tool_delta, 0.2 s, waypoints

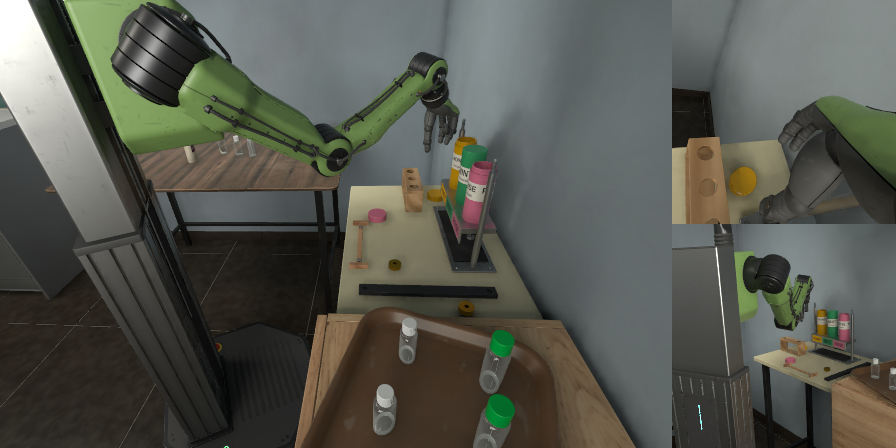R 254 329 884, -1 100 -1, 71 1 71, 65, tips 15 7 124, 24 87 126, 6 87 125, -10 40 66. Base. Camera 1292, -3 55 84, 100 6 0

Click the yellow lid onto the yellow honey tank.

R500522551499500501499t500500500i500500500m500500500r500500500 B500500500
